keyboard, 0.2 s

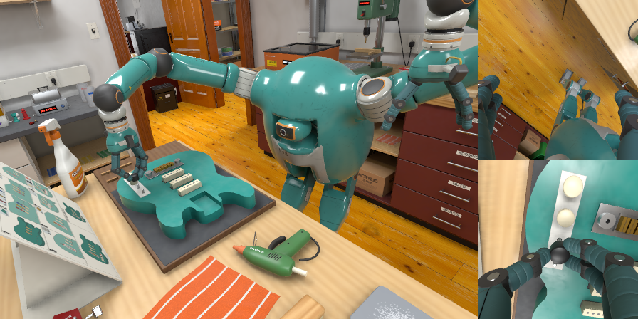R -362 421 743, 0 100 1, 59 -1 81, 13, tips 0 -16 145, 12 14 146, -12 14 146. L 361 263 570, 0 100 0, -99 1 13, 126, tips 0 75 145, 12 -74 147, -12 -74 147. Base. Camera 1397, -5 48 88, 99 11 0

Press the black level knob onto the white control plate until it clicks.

R> d1 f1 x13
